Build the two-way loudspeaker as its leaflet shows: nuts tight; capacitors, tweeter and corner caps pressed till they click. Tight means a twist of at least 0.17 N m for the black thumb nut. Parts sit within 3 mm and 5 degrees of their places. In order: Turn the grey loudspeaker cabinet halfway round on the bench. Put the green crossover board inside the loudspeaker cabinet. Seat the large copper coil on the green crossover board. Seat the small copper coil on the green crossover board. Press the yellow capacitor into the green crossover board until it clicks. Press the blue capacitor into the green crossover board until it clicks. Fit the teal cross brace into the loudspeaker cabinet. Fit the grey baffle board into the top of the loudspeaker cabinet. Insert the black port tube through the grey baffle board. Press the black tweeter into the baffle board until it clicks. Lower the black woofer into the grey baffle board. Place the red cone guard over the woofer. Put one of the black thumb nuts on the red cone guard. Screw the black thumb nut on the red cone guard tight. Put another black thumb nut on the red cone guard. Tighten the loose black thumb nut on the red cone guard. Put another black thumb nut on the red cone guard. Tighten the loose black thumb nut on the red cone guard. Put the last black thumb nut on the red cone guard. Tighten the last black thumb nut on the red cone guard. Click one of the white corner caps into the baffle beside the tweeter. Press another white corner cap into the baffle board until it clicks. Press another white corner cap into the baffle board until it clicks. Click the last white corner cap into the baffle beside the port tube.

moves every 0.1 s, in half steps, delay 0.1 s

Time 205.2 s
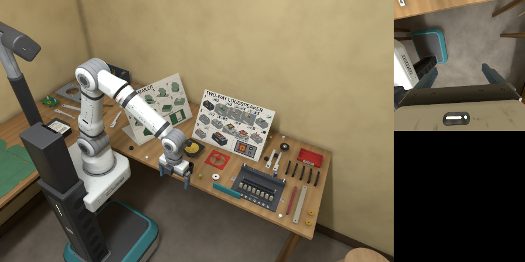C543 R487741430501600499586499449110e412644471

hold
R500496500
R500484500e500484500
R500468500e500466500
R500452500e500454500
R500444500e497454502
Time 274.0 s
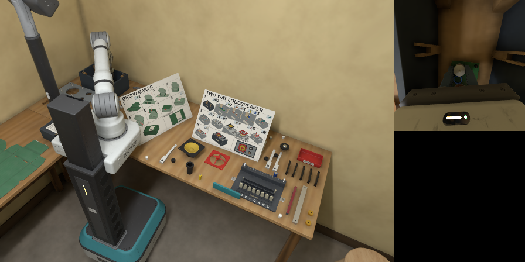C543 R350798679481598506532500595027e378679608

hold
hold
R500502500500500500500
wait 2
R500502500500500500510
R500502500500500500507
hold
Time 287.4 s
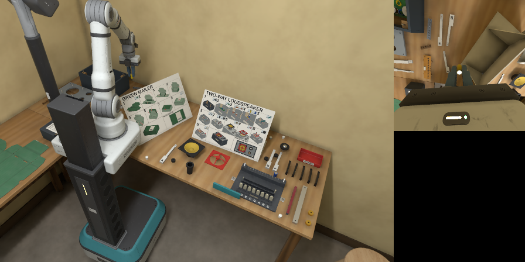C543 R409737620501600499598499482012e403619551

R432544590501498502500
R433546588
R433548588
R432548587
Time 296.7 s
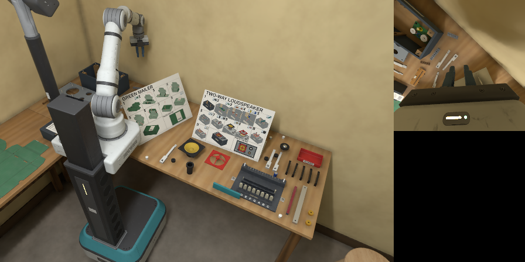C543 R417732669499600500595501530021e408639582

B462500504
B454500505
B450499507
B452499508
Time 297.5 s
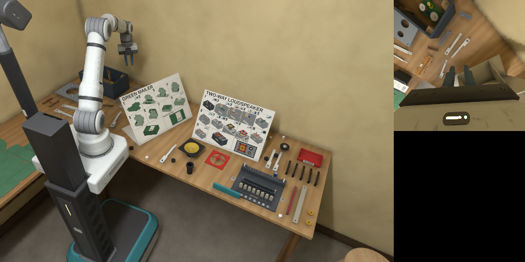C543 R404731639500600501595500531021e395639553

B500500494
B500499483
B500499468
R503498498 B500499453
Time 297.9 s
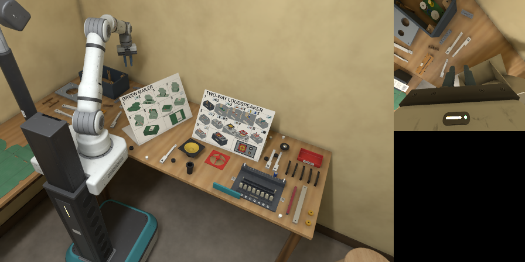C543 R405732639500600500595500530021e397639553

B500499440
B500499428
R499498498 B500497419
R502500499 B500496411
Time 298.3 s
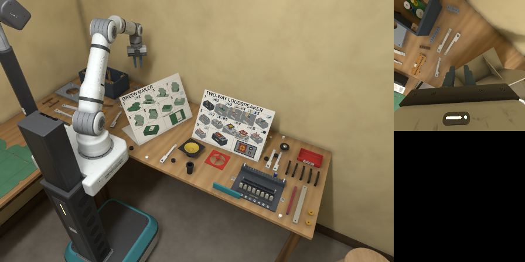C543 R425732636500600500598500518021e407639551

B499495402
R502500499 B499493394
B500490389
R502500499500502500500 B501488384
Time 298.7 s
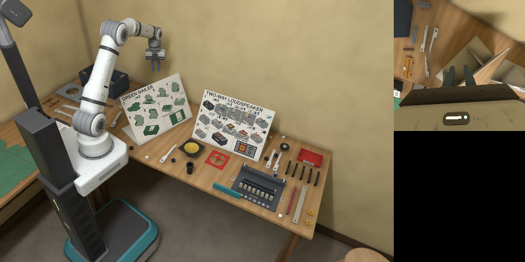C543 R455732625500600501600500499021e421639546

B501487379
R502500499 B501484378
B502481381
B502478387
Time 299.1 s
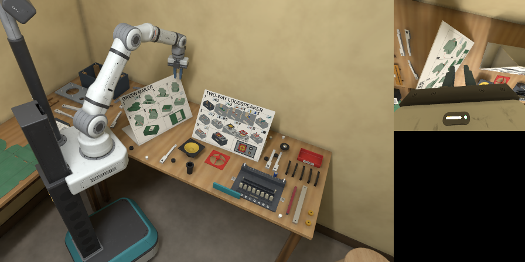C543 R489732604500600501596500473021e436639536

B502475389
B503472394
B505469404
B503468414
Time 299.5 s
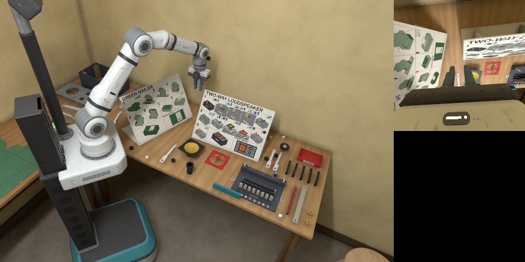C543 R517731576500600501587500450021e449639523

R497500502 B502466424
R495498504 B503462440
B502460451
B501459461
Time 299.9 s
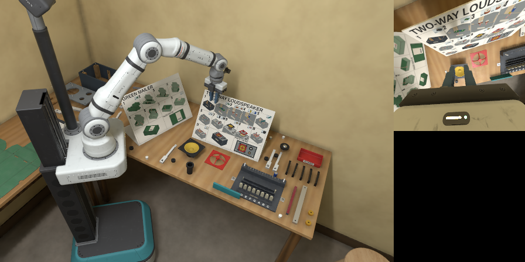C543 R535732551500600501576501435021e458639513

R496498505 B500458472
R498500501500498500500 B500457483
B500456491
R498500501 B504455496
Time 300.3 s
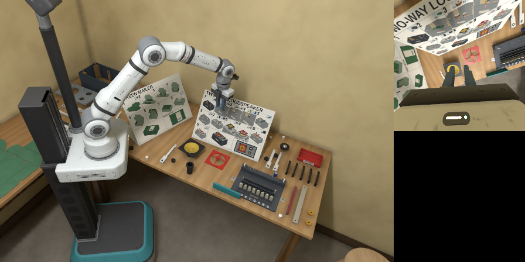C543 R540732542500600501572501430021e460639510

B512455502
B521455510
R504502502 B529456516
R501500504 B535457518
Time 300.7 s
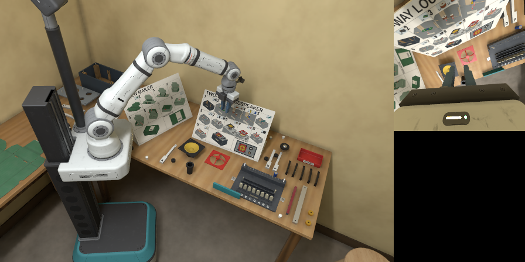C543 R549732537500600501569501428021e469639508

B539457519
B542458520
B543459520
B542459521
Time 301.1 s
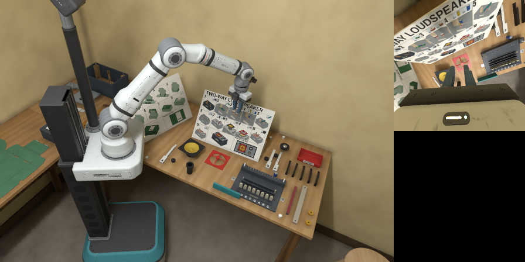C543 R566732539500600501569500428021e486639510

B538460521
B533460522
B526461522
B517461522
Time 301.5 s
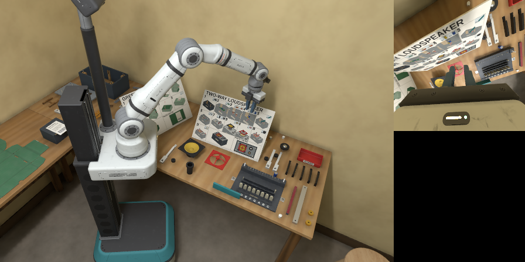C543 R581732540500600501569501428021e501639511

B508461522
R496498501
hold
hold
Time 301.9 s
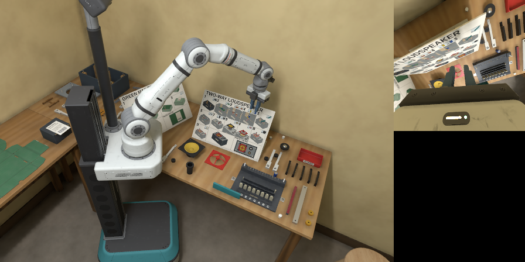C543 R583732544500600501571501430021e502639513

hold
R500500497
hold
hold
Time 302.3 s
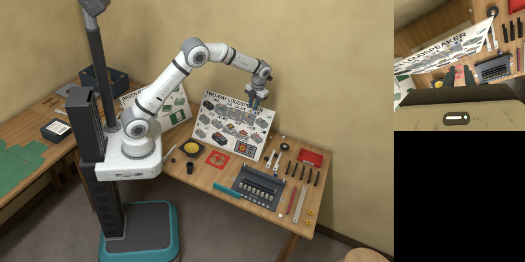C543 R582732545500600501572501430021e502639513

hold
R505506494500498500500 B500500500
R509514486500496500500
R520528473500494500500
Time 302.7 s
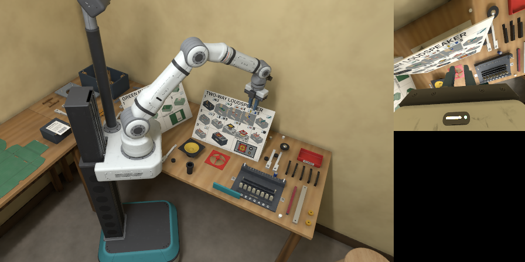C543 R583732545500600501573500431021e503640513

R526540461500490500500
R535552447500486500500
R545562437500484500500
R550568433500484500500
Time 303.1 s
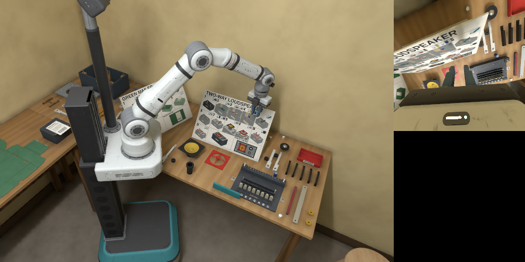C543 R589741536499600501578501437021e510645510

R548568433502484499500
R546568434502484499500
R548568433499484498500
R548568433499482498500
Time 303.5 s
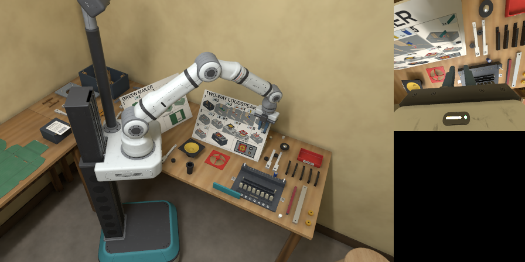C543 R599756523499600501584501446021e520656504

R549568435499482498500
R548568433500484500500
R548568433500484500500
R547568436502484499500
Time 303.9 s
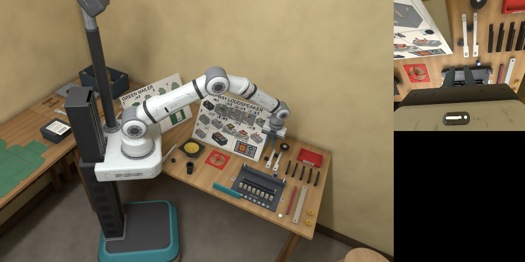C543 R609770509499600501590501457021e529670498

R545566437500482497500
R539558444499484498500
R533548454499488498500
R524532468499492498500
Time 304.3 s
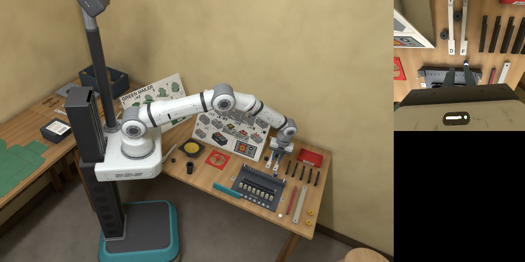C543 R618783497499600501595501468021e535684492

R515520479
R506508491500498500500
hold
hold
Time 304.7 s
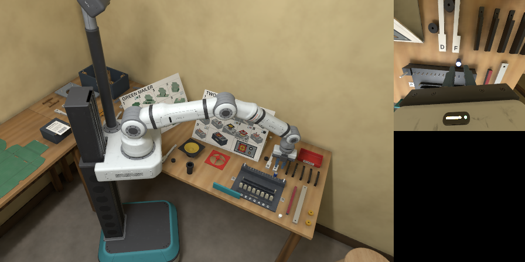C543 R621787493499600501596501471021e537689490

hold
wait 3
R499504498500506500511
R498510497499510498500
R495520496499516498500
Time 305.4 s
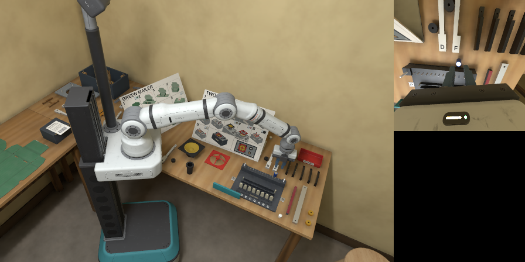C543 R620787493500600500595500469025e537689490

R494526495499518498500
R495538496500514500500
R496544498
R498542501
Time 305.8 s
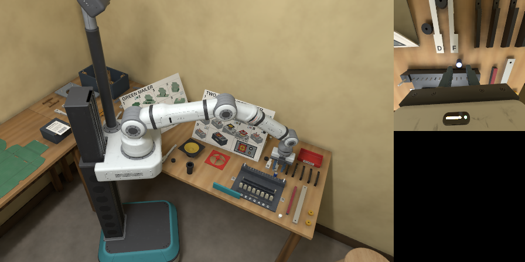C543 R619794492500600500591500459032e537692490

R500534500
R500528500
R500522500
R500512500
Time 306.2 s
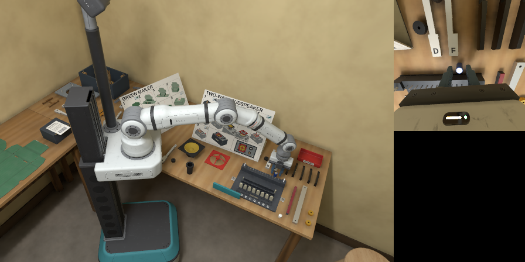C543 R620801492500600500591500459032e538697490

hold
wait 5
R498500501500500500468
hold
hold
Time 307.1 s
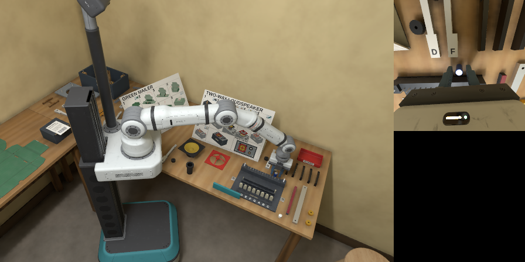C543 R619802492500600500591500459028e538697490

R500498500
hold
hold
R500494500
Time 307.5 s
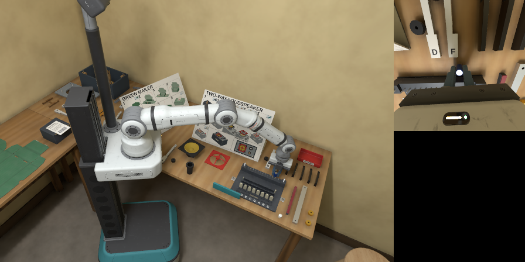C543 R619802492500600500591500459017e538697490

R500486500
R499470498
R499452498
R500430500
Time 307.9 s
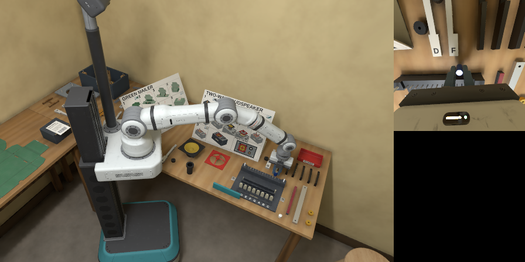C543 R619796492501600500591500459017e538693490

R498414501
R491406512
R478404528500498500500
R464410546500496500500
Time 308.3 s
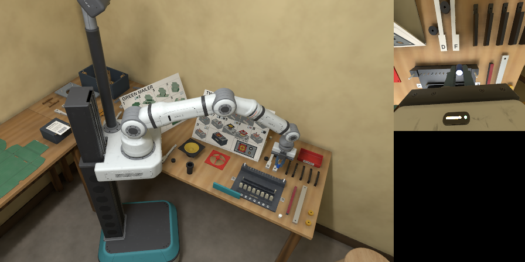C543 R617778494501600500591499460017e533679491

R455416558500494500500
R451424565501494502500
R448428568500494503500
R448432571500494503500
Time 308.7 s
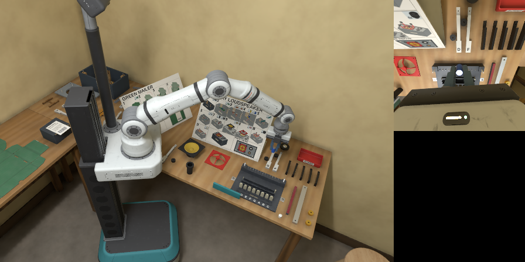C543 R608762507501600500593499463017e525662498

R446432572500494500500
R444434573500494500500
R444436573501492502500
R446438575501490502500
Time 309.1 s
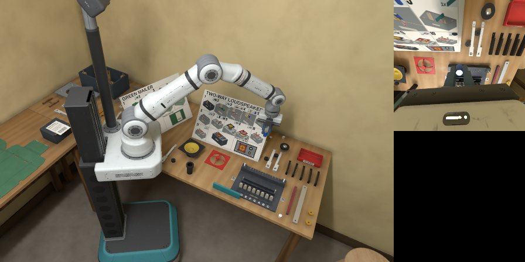C543 R596748522501600500595499468017e514649504

R446438575501490502500
R444438576500490500500
R444438576500490500500
R449442569500490500500
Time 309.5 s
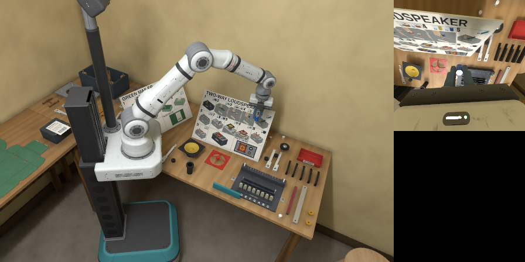C543 R585736538501600500597499475017e504640510

R455450560501490502500
R463462544501492502500
R477476529
R487486517500498500500
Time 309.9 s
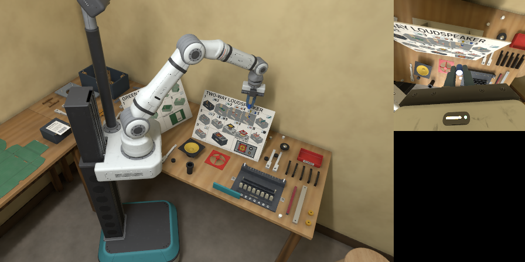C543 R577727547500600500598500480017e497636513

hold
hold
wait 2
R500500503
R498500504500498500500 B494500499
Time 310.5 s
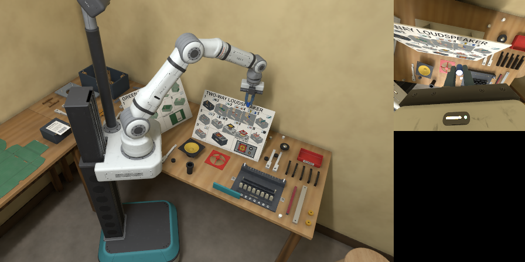C543 R577727548500600500598500481017e497635513

B482500500
R494496499 B470500501
B460500503
B453500504
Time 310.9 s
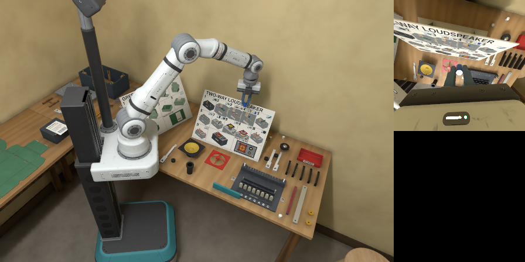C543 R568727548500600500598500481017e486635512

B448500506
B447499508
B449499509
R500500500 B455499509
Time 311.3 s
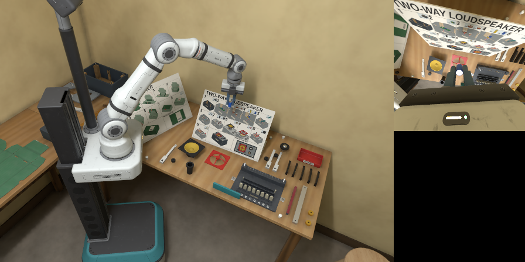C543 R547727546500600500598500482017e465635510

B464499508
B475499507
B488499505
B497499507
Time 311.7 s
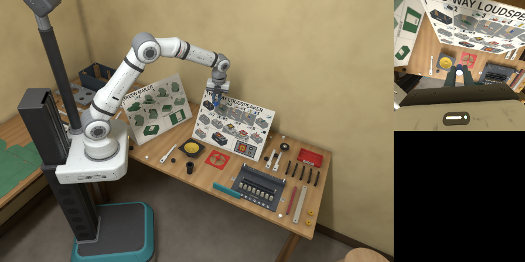C543 R532726546501600500599499483017e453635510

B500499515
B500499526
R494496502 B500500539
B500501551
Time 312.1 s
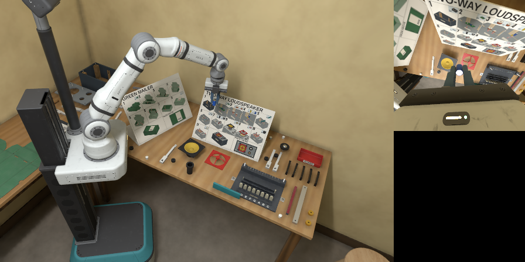C543 R530726550500600500599500486017e452635512

R500502503 B501501564
B501502576
R497498502 B501503586
B501505595
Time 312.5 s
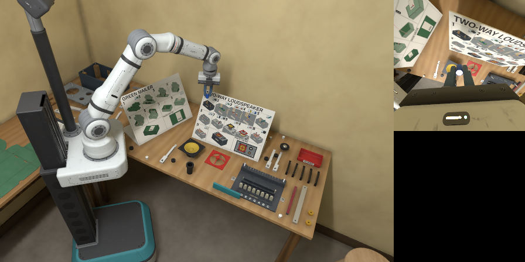C543 R520727568500600500600500499017e447635520

B503507603
R498500501 B504509608
B504510609
B504513607
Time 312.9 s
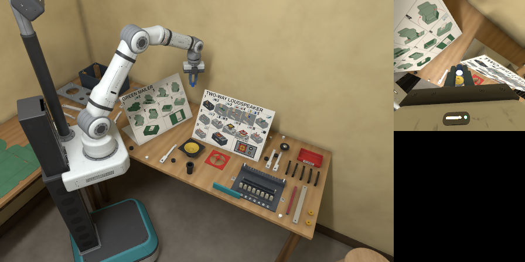C543 R496727596500600500597500523017e436635533

B504516601
B504518597
B503520592
B503524584
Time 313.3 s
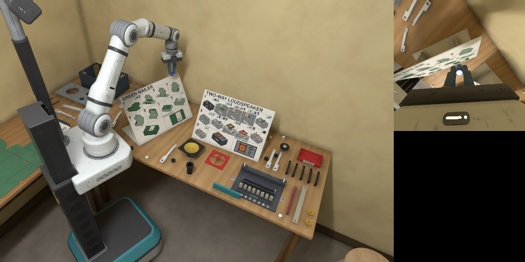C543 R463727621500600500588500548017e423635544

B502527575
B501528568
R502498499 B501531560
B501533548
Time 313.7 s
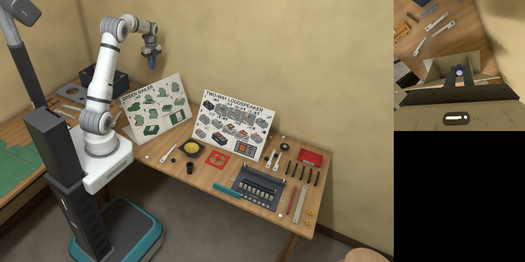C543 R434727634500600500576500565017e411635551

B500534536
R502500499 B498535524
B497537513
R503500498
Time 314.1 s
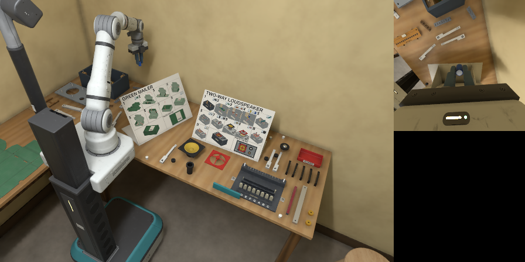C543 R421727639500600500570500572017e407635553

hold
hold
hold
R501500502
